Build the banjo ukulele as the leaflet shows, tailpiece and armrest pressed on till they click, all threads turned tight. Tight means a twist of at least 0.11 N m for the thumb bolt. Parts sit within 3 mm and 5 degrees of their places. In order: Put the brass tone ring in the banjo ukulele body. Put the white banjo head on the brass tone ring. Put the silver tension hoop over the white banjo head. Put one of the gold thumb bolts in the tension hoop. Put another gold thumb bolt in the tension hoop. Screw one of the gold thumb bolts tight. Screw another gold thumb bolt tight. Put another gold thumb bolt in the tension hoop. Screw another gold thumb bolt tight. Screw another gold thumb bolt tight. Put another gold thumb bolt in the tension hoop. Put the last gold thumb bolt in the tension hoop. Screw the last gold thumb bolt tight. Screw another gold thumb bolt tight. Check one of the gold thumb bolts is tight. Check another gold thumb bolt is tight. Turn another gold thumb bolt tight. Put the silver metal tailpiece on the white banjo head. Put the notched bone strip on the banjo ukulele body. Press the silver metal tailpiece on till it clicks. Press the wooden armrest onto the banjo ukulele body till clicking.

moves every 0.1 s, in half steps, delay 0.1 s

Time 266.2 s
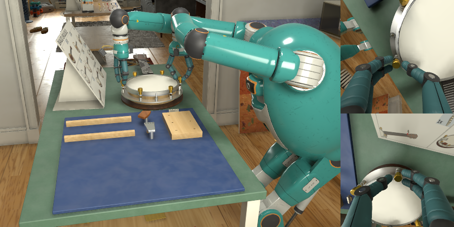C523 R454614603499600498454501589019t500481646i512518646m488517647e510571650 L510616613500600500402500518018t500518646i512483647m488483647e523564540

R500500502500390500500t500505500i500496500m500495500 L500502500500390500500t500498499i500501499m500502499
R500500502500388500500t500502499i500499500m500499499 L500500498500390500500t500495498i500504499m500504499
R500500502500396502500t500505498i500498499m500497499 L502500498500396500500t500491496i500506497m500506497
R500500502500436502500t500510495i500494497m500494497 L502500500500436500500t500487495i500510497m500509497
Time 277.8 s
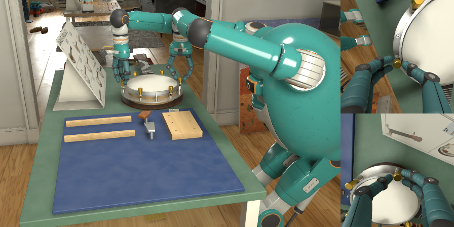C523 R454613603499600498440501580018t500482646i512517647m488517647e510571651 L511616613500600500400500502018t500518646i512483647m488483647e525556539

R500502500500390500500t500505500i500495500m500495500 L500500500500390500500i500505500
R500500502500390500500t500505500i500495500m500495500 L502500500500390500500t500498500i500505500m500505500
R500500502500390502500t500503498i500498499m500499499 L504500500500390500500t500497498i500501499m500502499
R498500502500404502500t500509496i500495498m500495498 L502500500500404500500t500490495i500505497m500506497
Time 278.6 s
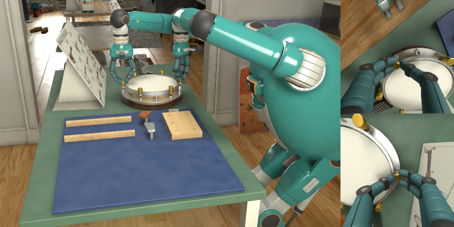C523 R454614603499600498400499499006t500487644i512511645m488508644e510572651 L511617612501600500439500421004t500512644i512495643m488487646e526552540

R498496498500604500500t500524488m500488495 L500498504502604500500i500508497m500522490
R498496498500604500500 L500498504502604500500t500477488
R498496498500604500500 L502498504500604500500
R498498498500604500500 L502498504500604500500
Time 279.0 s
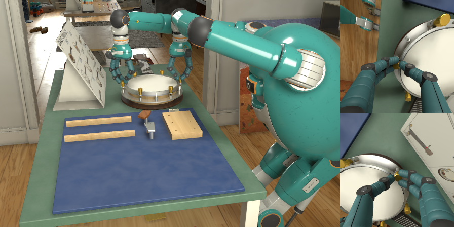C523 R454614603500600499421501561006t500487644i512511645m488509644e510572651 L510617612500600500403500476004t500513644i512495643m488487646e525555539

R498498500500604502500 L504498504500604500500
R498496500500604502500 L504498504500604500500
R498498500500606500500 L504498504500606500500
R496498500500606500500 L504498502500606498500
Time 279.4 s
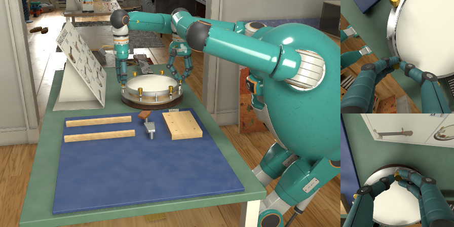C523 R454614603499600499495501600006t500487644i512511645m488509644e510571651 L510617613500600500418500557004t500513644i512495643m488487646e524560539

R498496500500604500500 L506498502500604498500
R498496502500604500500 L506498502500604500500
R498498502500604500500 L506498502500604500500
R498498502500604502500 L506498500500604500500
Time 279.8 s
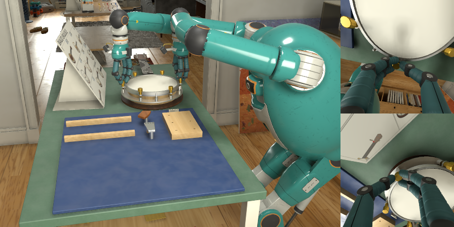C523 R454614603500600498566501576006t500488644i512512645m488509644e510571650 L510617614500600500481500598004t500513644i512495643m488487646e523563540

R498496502500604502500 L506498500500604500500
R500496502500604500500t500522488i500481491m500486493 L506498498500604500500
R500498500500602500500 L504498498500604500500
R500496500500600500500t500520490i500483493m500488495 L504498498500604500500
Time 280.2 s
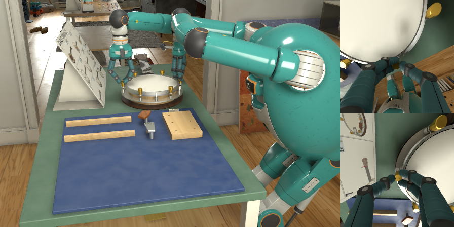C523 R453614603499600499599501517005t500488644i512512645m488509645e510571650 L511617614500600500546500589004t500512644i512495643m488487646e523564540

R500496500498602500500 L504496498500604500500
R500498498498596500500t500522488i500482492m500485493 L502498498500596500500
R500498498500560500500 L500498498500560500500
Ri500483492m500484492 L500496500500522500500
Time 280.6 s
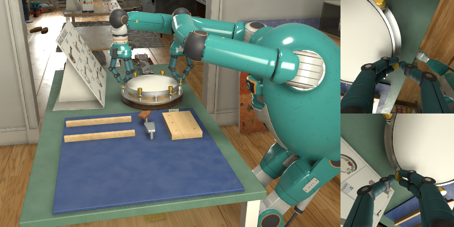C523 R453614604499600498581500442005t500488644i512510646m488510645e510571650 L512617613500600500596500528003t500512644i512495643m488487646e522567540

hold
Lm500523489
L498498500500504500500
L498498500500516500500
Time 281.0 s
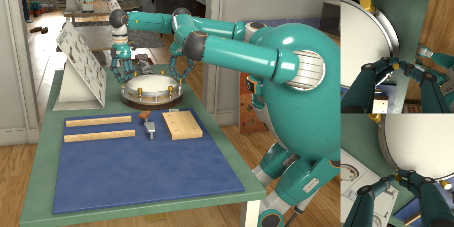C523 R453614604499600499579500439005t500488644i512510646m488510645e510571650 L512617613500600500597500525003t500512644i512495643m488487646e522567540

L498496500500528500500
L498496500502522500500
hold
hold
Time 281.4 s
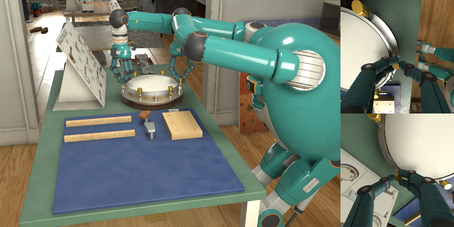C523 R453614604499600499579500439005t500488644i512510646m488510645e510571650 L512617613500600500599500511003t500512644i512495643m488487646e522567540

R500496496t500517492i500487494m500487494 Lt500483492i500506497m500517492
R500490496t500506497i500496498m500496498 L498490500500500500500t500494498i500502499m500506498
R502470502500498500500t500499500i500501500m500501500 L496470494500494500500t500501500i500499500m500499500
R508450512500490500500t500498500i500502500m500502500 L494450484500484500500t500502500i500498500m500498500e504464486
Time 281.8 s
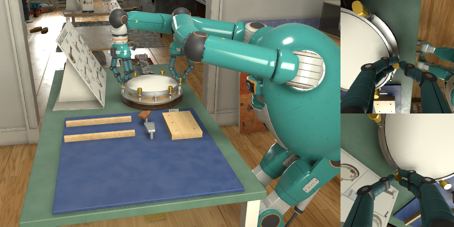C523 R453613604500600499579500439007t500487645i512511646m488511645e510571650 L511616613501600500599499512005t500513645i512495644m488486647e522567540

R520460544500468500500t500495500i500506500m500505500 L486462454500458500500t500504500i500495501m500496500
R528488572500448500500t500492501i500509501m500508501 L474488428500430500500t500508500i500487502m500492500
R530504586500442500500t500493501i500508501m500508501 L466504418500418500500t500507500i500487502
R530500582500442500500t500495501i500506501 L468500420500420500500t500506501i500489502
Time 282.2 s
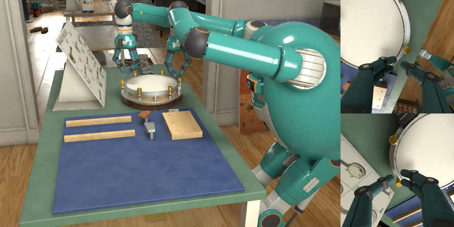C523 R458607615499600499593500463017t500482644i512516646m488516645e512568659 L507609602500600501588500548015t500517645i512488645m488482646e522562531

R526498570500450498500 L476498430500430498500
R522498554500462498500 L480498444500444498500i500497501
R514502536500474500500t500499500m500501501 L484502462498462500500
R506504520500486500500 L490504480498478500500
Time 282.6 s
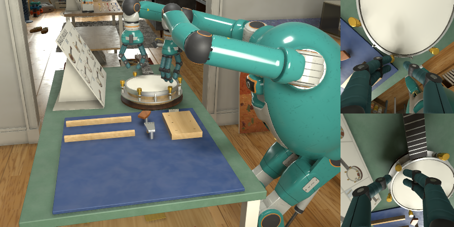C523 R463607629499600498600501496024t500479645i512520646m488520646e518569675 L501609588501600501555499584025t500522646i512480646m488479646e522562517

R502506508500494498500 L496506492
R502510504 L500510498500498500500
hold
R500502500 L500502500
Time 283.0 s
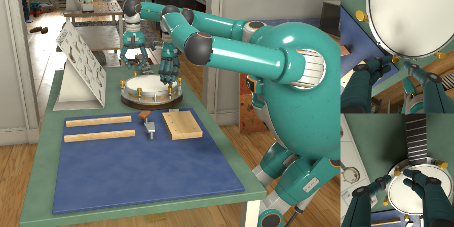C523 R464608630500600498600500501025t500478645i512521646m488521647e519569678 L501611586501600500549499587025t500522646i512480646m488479646e522562515

hold
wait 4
R498512498502500500500t500501500i500499500m500498500 L498512498t500498499i500501500m500501500
R498522498t500506498i500495498m500494498 L498524496t500494498i500504499m500504499
R498526498502500500500t500502499i500498499m500498499 L498528496t500497499i500501500m500501500
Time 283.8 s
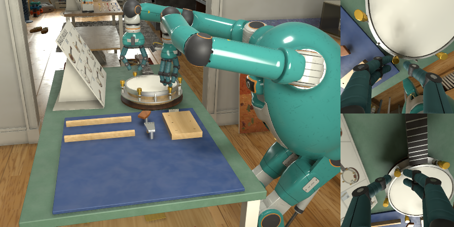C523 R464610630500600499600500501024t500479645i512520646m488520647e519570677 L501613586500600500549500587024t500521645i512480646m488479646e522563515

R498522500t500508497i500493498m500493498 L500524500t500492497i500506498m500506498
R500514500t500500501i500500501m500499500 L500514502t500502501i500500501m500500501
Rt500505499i500496499m500495499 Lt500498500i500502500m500503500
Rt500496502i500503501m500504501 Lt500504502i500498501m500498501
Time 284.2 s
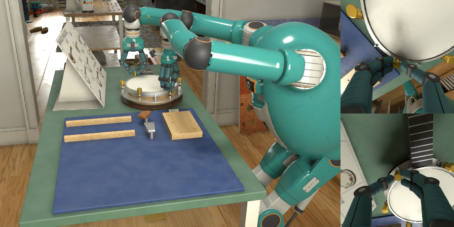C523 R464614630500600500600500501015t500484644i512516645m488515645e519572677 L500617586501600500549500587016t500516644i512483646m488483646e521566514

Rt500500501i500498501m500499501 Lt500499501i500503500m500503500
Rt500501502m500498502 Lt500498501i500504500m500504500
Rt500503501i500497501m500497501 Lt500496500
Rt500504500i500496500m500495500 Lt500496500i500504500m500504500
Rt500505500i500495500m500494500 Lt500495500i500504500m500504500
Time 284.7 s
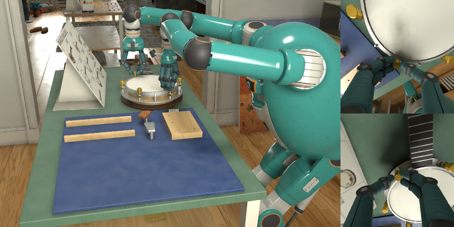C523 R464614630500600500600500501012t500485646i512515647m488513647e519572678 L500617586501600500549500587012t500515645i512486646m488486646e521566514

Rt500500499i500499500 Lt500501500m500499500
Rt500505498i500496498m500496498 Lt500496498i500502499m500503499
Rt500515493i500488495m500490495 Lt500486494i500509496m500511496
Rt500523488i500482491m500484491 Lt500477488i500516492m500518492
R500500500t500518491i500486494m500488494 Lt500482492i500512495m500513495
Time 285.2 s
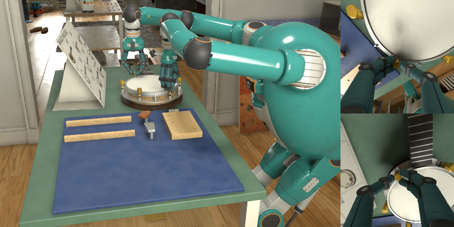C523 R464614630500600500600500501007t500487645i512512646m488509646e519572678 L501617586501600500549499587007t500513645i512489646m488488646e521566514

Rt500518491i500486494 Lt500482491i500512495m500514494
Ri500486494m500488495 Lt500482491
R500500500500504500500t500519491i500485494 L500498498500504502500t500481491
R500498500500524500500 L500498498500518502500i500513495m500515494
R500498500500546500500t500520490i500484493m500487494 L500500498500532500500t500479489i500514494m500516493
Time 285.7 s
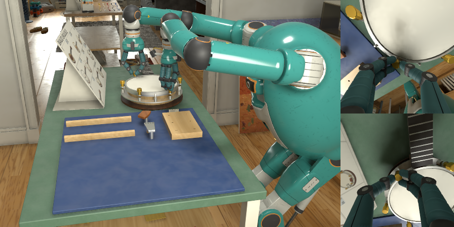C523 R464614630500600500600500497006t500487645i512512646m488509646e519572677 L501617586500600500552500585006t500513645i512490645m488488646e521566514

R500500500500556500500m500486493 L500500498500540500500t500477488i500516493m500518492
R502500500500554502500t500522488i500482492m500484492 L500498498500540500500t500476487
R502500500500534500500t500524487i500480491m500483492 L500498498500526500500
R500498500500512500500m500484493
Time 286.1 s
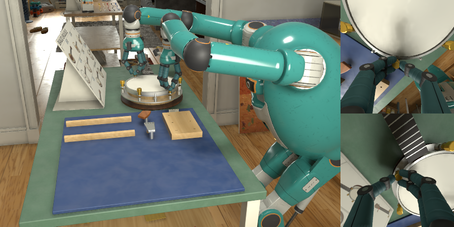C523 R464614630499600500592500460005t500488645i512512646m488508645e519572678 L501617586500600500573500569005t500512645i512490645m488489646e521566514

hold
L500500500500502500500
hold
R502500500500504500500 L500498500500506500500
R502500500500528500500 L500498500500528500500
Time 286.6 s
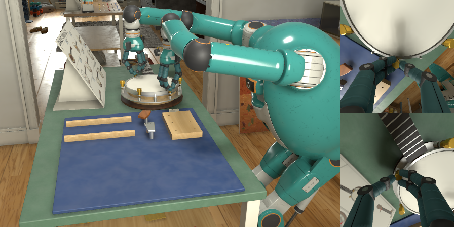C523 R463614630500600500591500458005t500488645i512512646m488508646e519572678 L501617586500600500574500567005t500512645i512490645m488489646e521567514

R500500500500548500500 L500500500500546500500
R500498500500536500500 L500500500500536500500
R500498500500514500500
hold
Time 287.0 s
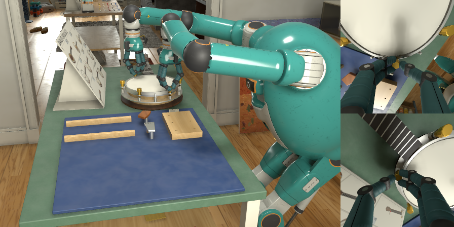C523 R463614630500600500579500438005t500488645i512512646m488508646e519572678 L501617585500600500588500548005t500512645i512490646m488490646e521567514

hold
hold
Li500517492m500517492
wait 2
R502496500t500513495i500490496m500492497 L500498500t500487494i500509496m500509496
R502490500t500500499i500499500m500499500 L500492500500500500500t500499500i500501500m500501500
R508470500500496500500t500499500i500501500m500501500e504478502 L496470500500490500500t500501500i500499500m500498500
R518450502500484500500t500498500i500503500m500502500 L488452500502476500500t500503500i500498500m500497500
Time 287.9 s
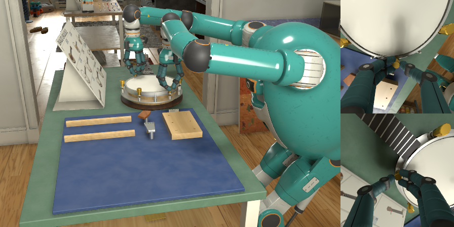C523 R464613630500600499579500438007t500486645i512513647m488509646e519572678 L501616585500600500587500549008t500514645i512489646m488488646e521567514

R548464508500456500500t500493500i500507500m500509500 L478462496500448500500t500503500i500495500m500496500
R574488512500430500500t500492500i500508500m500511500 L464488494500422498500t500507500i500491500m500492500
R584500516500418500500t500494500m500510500e522500536 L458500494500410498500t500506500m500493500e502486508
R584500514500418498500t500496501e538502552 L458500494500408500500t500505500
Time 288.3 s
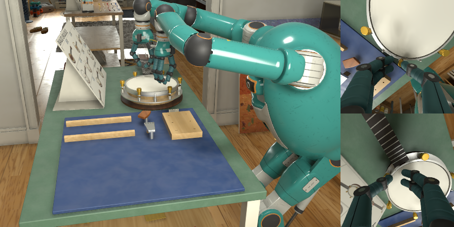C523 R476606632499600500596501473020t500481645i512518646m488516646e523568684 L494610585501600501557499582017t500518645i512483646m488483646e522563515

R576500512500428498500m500503501e538494546 L458498492500406502500i500497501m500497501
R562500510500444498500i500501500e532494536 L460500494500406500500
R540502506500462498500 L458500494500408500500
R520504504500478498500 L458500494500408500500
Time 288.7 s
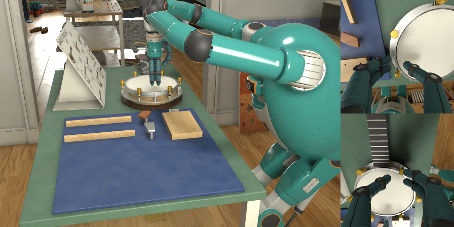C523 R491607634499600500598501521026t500478646i512521646m488521647e531567693 L485610583500600501489499599025t500522645i512479647m488479647e522561518

R508506502 L458500494500408500500
R502510500 L460500494500410500500
R500506500498500500500 L464500494500422500500
L470500494500436500500
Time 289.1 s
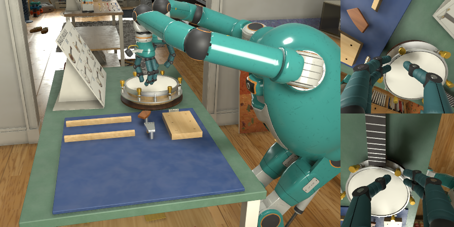C523 R493608634499600500596501528026t500478646i512521646m488521647e532567695 L476610581500600501429500571025t500522645i512479647m488479647e522560522

R500500500500500500500 L480500498500454500500
L488504498498470500500
L494508498498484500500
L498510500
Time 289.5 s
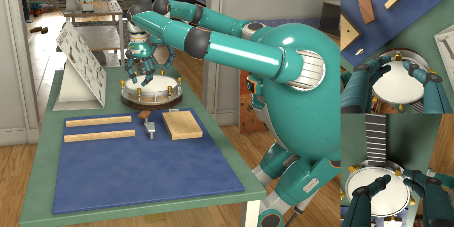C523 R493608634499600499596501528026t500478646i512521646m488521647e532568695 L472610581501600500410500545025t500522645i512479647m488479647e522561526

L500508500
hold
hold
hold
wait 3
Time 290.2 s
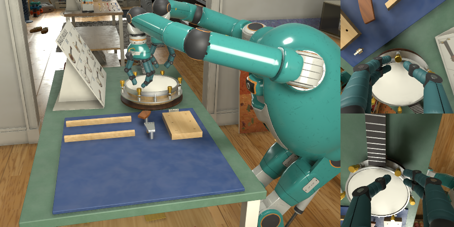C523 R493608634499600499596501528026t500478646i512521646m488521647e532568695 L472611581500600500411500545025t500522645i512479647m488479647e522561526

hold
hold
R500502502
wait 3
R500512498t500502499i500499500m500498499 L494510498t500498499i500502499m500502499
R500524498t500507498i500496499m500495498 L490520498500500502500t500494498i500505498m500505498
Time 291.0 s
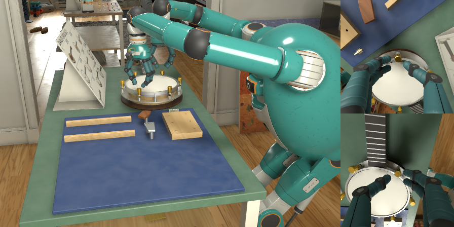C523 R493609635499600499596501528026t500478646i512521646m488521647e533568695 L472611581500600500411500545025t500522645i512479647m488479647e522561526

R500530500t500503499i500499499m500498499 L492526498t500498499i500503499m500503499
R502524500t500508497i500494498m500494498 L498524500t500492498i500506498m500507498
R502514500t500498501i500500501m500501501 L500514500t500487496i500510497m500511497
Rt500503500i500498500m500498500 L500504500t500486495i500511497m500511497
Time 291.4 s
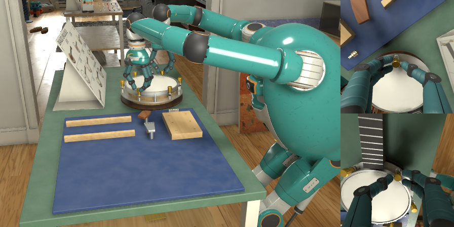C523 R493614635499600500596501528016t500484643i512517645m488516645e533570696 L471617580500600500411500545014t500516643i512484645m488485645e521564525

Rt500507498i500495499m500495499 Lt500506503i500496502m500495502
Rt500501501i500498501m500498501 Lt500502502i500497502m500498501
Rt500497501i500498501m500498501 Lt500492497i500505499m500507498
Ri500498501m500498501 Lt500479490i500515494m500516494
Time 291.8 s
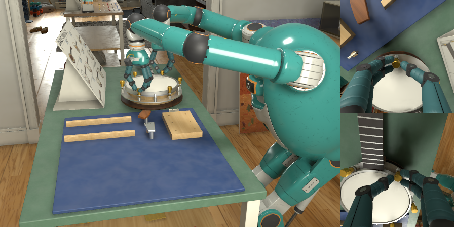C523 R493614634499600499596501528013t500485644i512515646m488514646e533570696 L471617580500600500411500545013t500516645i512485646m488485646e521564525

Ri500496501m500496501 Lt500477488i500518492m500518492
Ri500496500m500496500 Li500515494m500518493
R500500500i500495500m500498500
Ri500494500m500501500
Rt500505499i500496498m500495498 Lt500479489
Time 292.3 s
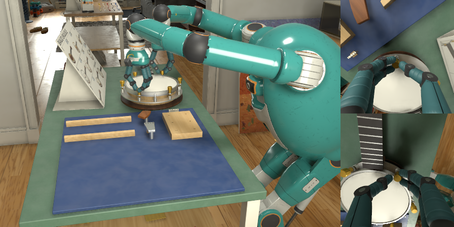C523 R493614635499600499596501528013t500482645i512512647m488512647e533570696 L471617580500600500411500545006t500512644i512490645m488488645e521564525

Rt500514495i500489495m500487495
Rt500523489i500482490m500480491
Rt500522488i500481490m500480490
Rt500517492i500485493m500483493
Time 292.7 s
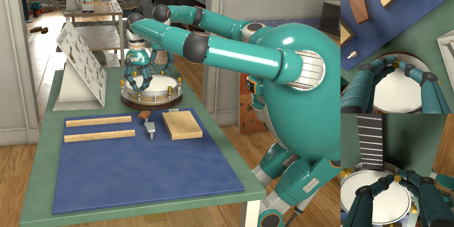C523 R493615635499600499596501528006t500486644i512508646m488510646e533570696 L471617580500600500410500545006t500512644i512490645m488488645e521564525

R500498500500504500500t500515494i500487495m500485494 L500500500500504500500
R500498500500524500500 L500500500500524500500
R498498500500546500500i500487494 L500500500500546500500
R498500500500556500500 L500500500500556500500
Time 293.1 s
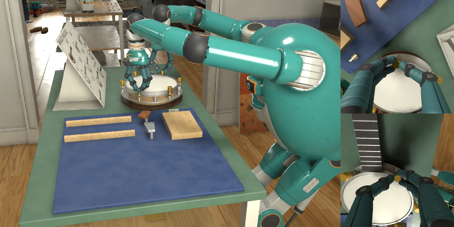C523 R493614635500600499599500510006t500486644i512508646m488510647e533570696 L471617580500600500420500560006t500512644i512489645m488488645e521564526

R498500500500560500500t500518491i500485493m500483492 L500500500500558500500
R498500500500560502500t500520490i500484492m500481491 L500500500500558500500
R498500500500556502500t500522488i500482491m500479490 L500500500500554500500
R498498500500534500500 L500500498500534500500
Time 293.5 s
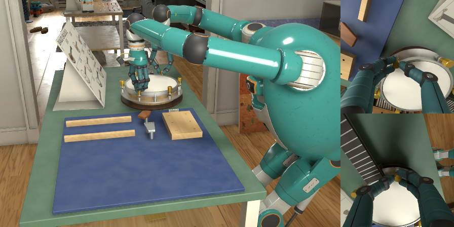C523 R493615635500600499596500472006t500486644i512508646m488510647e533570696 L471617581500600500448500585005t500512644i512490645m488488645e521565526

R498498500500512500500t500522488m500478489
Rm500477489
hold
R498498500500504500500 L500500498500502502500
R498498500500516500500 L500500498500516502500
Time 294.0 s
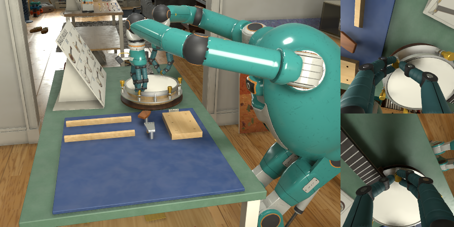C523 R493615635500600499593500463005t500487644i512507646m488510647e533569696 L471617581500600500456500590005t500512644i512490645m488488645e521565526

R498498500500528502500 L500500498500528500500
R498498498500522502500 L500500498500520500500
L500500498500508500500
hold
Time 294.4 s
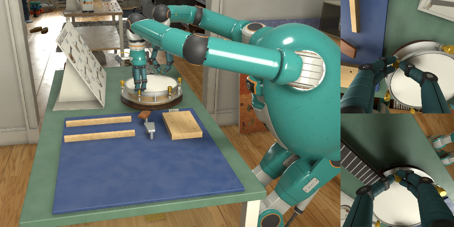C523 R493615635500600499587500451005t500487644i512506646m488511647e533569696 L471617581500600500468500595005t500512644i512490645m488489645e521565525

hold
Rt500511495i500492497m500487495 L500498498t500489495i500507497m500509496
R498496498t500499500i500499500m500499500 L500496498t500499500i500501500m500501500
R498494498t500498500i500502500m500501500 Lt500501500i500499500m500498500
R498490496t500498500i500503500m500502500 L500490498m500499500
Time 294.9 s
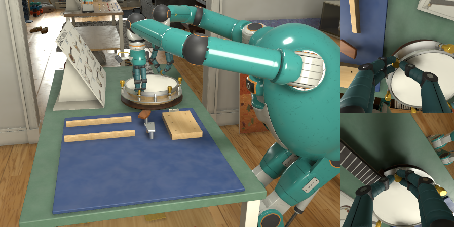C523 R493614635500600499587500450007t500485644i512507646m488512648e533569696 L471617581500600500469500595008t500514644i512489645m488488646e521565525

R500468488500490502500t500497500i500504499m500503499e496484492 L502468490500494502500t500500499i500499499m500499499
R502450472500474506500t500494500i500509499m500508499e490476484 L504450478500486504500t500501499i500497499m500498499
R510460442498446510500t500495501i500510500m500507500 L512462448504464512500t500512501i500486501m500488501
R516484416498420516500t500498501m500505500 L520484416508444516500t500513501i500485502m500486501
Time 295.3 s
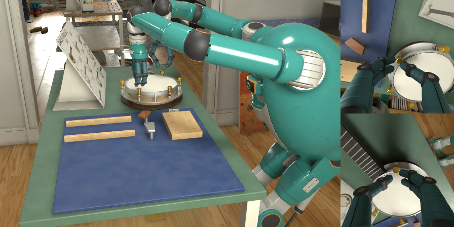C523 R493607631496600499593503463018t500481644i512514646m488517647e532566694 L471609577497600500461499592011t500515644i512487644m488486645e522561523

R516496402502408520500i500504501 L522496400510436516500t500511501
R516496400504406520500t500500501 L524498400512434514500t500506501i500493501
R518498402508408514500 L524498404512434508500e542490396
R518498402514408510500 L522500404510434502500
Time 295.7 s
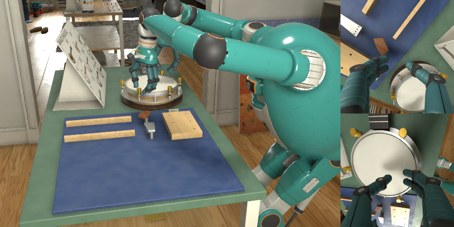C523 R496606610485599494594516530024t500479646i512520647m488520647e524567684 L476608556484599504424485563037t500528645i512474646m488473646e527559496

R514500400518406504500 L520500404508434494500t500501500
R514502400522406498500e462480398 L520502402508434488500
R514504402524408492500 L518504404506434482500
R514504402524410488500 L520506406502436480500
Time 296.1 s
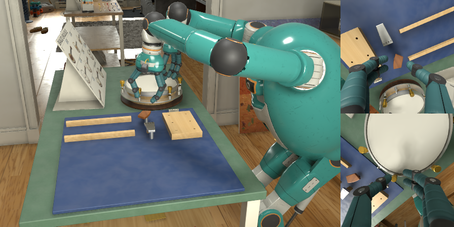C523 R499606588486599499551508586024t500479646i512520647m488520647e514566664 L481608535488599503402487517039t500529645i512473646m488473646e536558479

R514510404522410482500e494460384 L516518422500446482500e516502478
R514514412520418480500e506452396 L510532440498458486500
R508530442512444488500e502490426 L506538468498478492500
R504550472504472494500e496520470 L502536490
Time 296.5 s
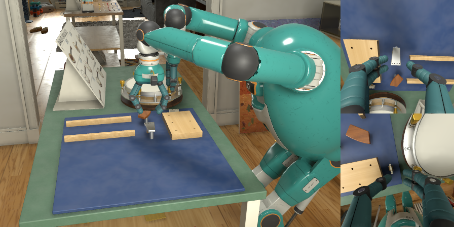C523 R503608568497600509491490599024t500479646i512520647m488520647e511559638 L484613519499600500402499480039t500529645i512472646m488473646e541559472

R500556494500490496500 L500526502500500500500
R500546500 L500510502
R502526500
hold
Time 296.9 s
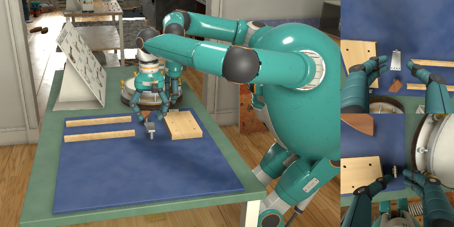C523 R503619566498599510483490598024t500479646i512520647m488520647e510565634 L484618519500600500402500480039t500529645i512472646m488473646e542561471

hold
hold
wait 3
R502522500t500502499i500498499m500498499 L502518500t500499500i500501500
R506542500500500502500t500507497i500495498m500494498 L502534500500502500500t500494498i500504499m500504499
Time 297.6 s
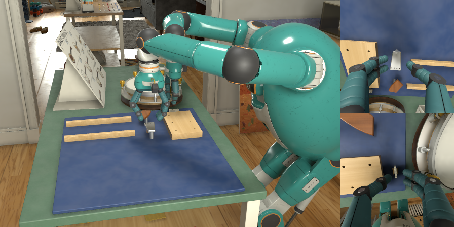C523 R503620566498600510483490598024t500479646i512520647m488520647e510565634 L484618519499600500402499480039t500529645i512473646m488473646e542561471

R504546500t500502499i500498499m500498499 L502536498500504498500t500498500i500501500m500501500
R502534498t500506498i500496499m500495499 L500530498t500493498i500505499m500505499
R502520500t500509497i500493498m500493498 L500526500t500500501i500501501m500501501
R500506500t500500501i500499501m500499501 L500522500t500498500i500502500m500502500
